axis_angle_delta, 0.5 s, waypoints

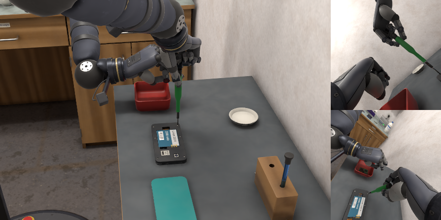R 476 -39 1017, 12 5 -99, 13 99 6, 0, tips 12 38 124, 17 62 125, 7 45 62, -10 43 56, -21 39 53. L 475 78 961, 84 22 -49, -51 4 -86, 0, tips 21 -44 81, 17 -48 124, 6 -44 74, -10 -40 66, -23 -38 60. Base. Camera 509 -868 1489, -6 83 -56, 100 7 -1

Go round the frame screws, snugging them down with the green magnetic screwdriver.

right position: 0.1 -0.1 0.4; rotation: -0.14 0.28 -0.95 0.1; gripper: 0.0; thumb: 0.5 2.1 -0.8; index: 0.3 -2.1 -0.8; middle: 0.0 0.0 0.0; ring: 0.0 -0.1 0.0; little: 0.1 0.0 0.0
left position: 0.0 0.0 0.0; thumb: 0.0 0.0 0.0; index: 0.0 0.0 0.1; middle: 0.0 0.0 0.1; ring: 0.0 0.0 0.0; little: 0.0 0.0 0.0
base: 0.0 0.0 0.0
